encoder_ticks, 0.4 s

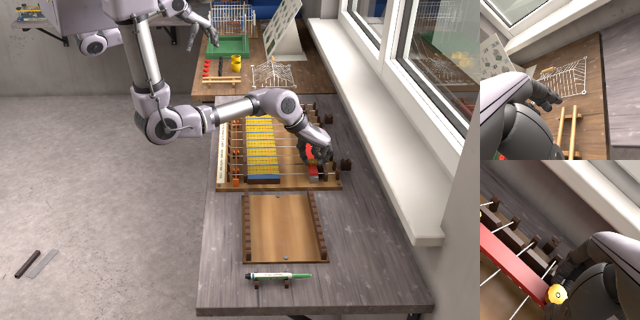R joints 0 0 91 -14 -57 25, 481 -303 49, 0 1 -100, 94 -35 -1, 20, tips 16 31 124, 22 66 125, 5 66 125, -12 43 56, -28 39 52. L joints 1 27 112 23 -75 10, 487 387 191, 0 0 -100, -100 0 0, 96, tips 15 12 123, 26 -105 124, 5 -106 125, -16 -106 122, -40 -102 103. Torso joints 571. Base. Camera -245 -1141 743, 43 73 -53, 86 -51 -1
2046,2048,3088,1890,1398,2330,20,16,31,124,22,66,125,5,66,125,-12,43,56,-28,39,52,2065,2355,3323,2304,1199,2162,96,15,12,123,26,-105,124,5,-106,125,-16,-106,122,-40,-102,103,571,0,0,2048

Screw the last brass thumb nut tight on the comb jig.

2155,1958,2900,1544,1178,2966,5,17,45,120,21,59,123,5,58,122,-12,42,56,-27,40,51,2064,2354,3324,2304,1199,2162,96,15,12,123,26,-105,124,5,-106,125,-16,-106,122,-40,-102,103,571,0,0,2048
